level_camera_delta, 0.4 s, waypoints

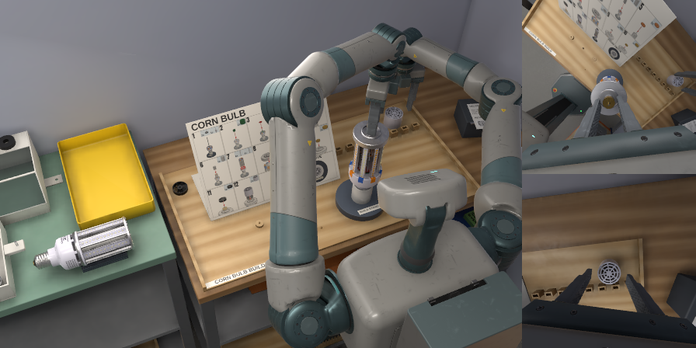R 404 1387 1477, 0 100 0, 99 0 12, 81. L 265 1137 1149, -1 100 -1, 28 2 96, 38. Base. Camera 1468, -2 76 65, 100 2 0

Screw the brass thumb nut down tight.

R500500500 L498501500500605499475 B500500500
